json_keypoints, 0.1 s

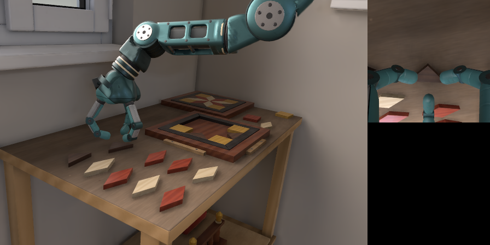R 418 373 25, -5 -1 -100, -21 -98 2, 40, tips 0 -28 137, 24 14 136, -25 14 137. Base. Camera -275 598 308, 83 -47 -30, -47 -88 8
{"arm": {"points": [423.7, 374.6, 144.9, 424.1, 402.4, 24.4, 411.7, 344.2, 25.7], "thumb": [0.0, -28.0, 136.7], "index": [24.1, 13.9, 136.3], "middle": [-24.5, 14.2, 136.5]}, "base": [0.0, 0.0, 0.000]}

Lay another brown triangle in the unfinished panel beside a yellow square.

{"arm": {"points": [423.5, 373.7, 145.1, 424.0, 401.9, 24.7, 411.6, 343.6, 25.8], "thumb": [0.0, -28.3, 136.6], "index": [23.7, 14.4, 136.3], "middle": [-23.8, 13.5, 136.6]}}
